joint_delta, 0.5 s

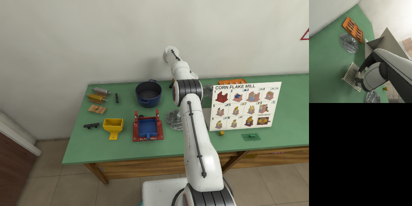R joints 1 68 37 -77 121 60, 729 -146 62, -26 2 -97, -27 -96 5, 11, tips 21 43 176, 22 89 178, 9 63 91, -14 60 81, -31 58 74. Torso joints 502. Base. Head -5 48. Camera 22 149 767, 66 -6 -74, -9 -100 0

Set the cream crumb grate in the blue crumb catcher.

R497398572473541460489t500506499i501495498m500501502r500500502l500500502
